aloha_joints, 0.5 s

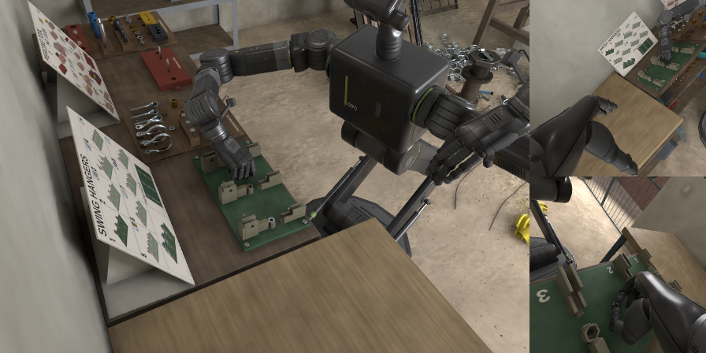R joints 84 44 -69 97 109 -79 -56, 469 -126 3, 0 0 -100, -26 97 0, 3, tips 17 33 106, 18 59 108, 6 44 67, -10 41 60, -21 40 54. L joints 127 80 -54 108 114 -109 12, 326 367 311, 0 0 -100, -87 49 0, 96, tips 15 12 123, 21 -106 124, 4 -106 125, -13 -107 122, -28 -104 102. Torso joints 171. Base. Camera 999 546 861, -48 -52 -71, -75 67 2
[2.218, 1.404, -0.950, 1.888, 1.996, -1.897, 0.203, 1.00, 0.015, 0.012, 0.123, 0.021, -0.106, 0.124, 0.004, -0.106, 0.125, -0.013, -0.107, 0.122, -0.028, -0.104, 0.102, 1.461, 0.768, -1.203, 1.691, 1.906, -1.381, -0.970, 0.04, 0.017, 0.033, 0.106, 0.018, 0.059, 0.108, 0.006, 0.044, 0.067, -0.010, 0.041, 0.060, -0.021, 0.040, 0.054, 0.171, 0.000, 0.000, 0.000]

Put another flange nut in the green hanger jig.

[2.219, 1.404, -0.950, 1.889, 1.997, -1.897, 0.203, 1.00, 0.015, 0.012, 0.123, 0.021, -0.106, 0.124, 0.004, -0.106, 0.125, -0.013, -0.107, 0.122, -0.028, -0.104, 0.102, 1.510, 0.804, -1.200, 1.760, 1.884, -1.308, -0.791, 0.01, 0.017, 0.034, 0.105, 0.019, 0.055, 0.106, 0.006, 0.044, 0.067, -0.010, 0.041, 0.060, -0.021, 0.040, 0.054, 0.171, 0.000, 0.000, 0.000]
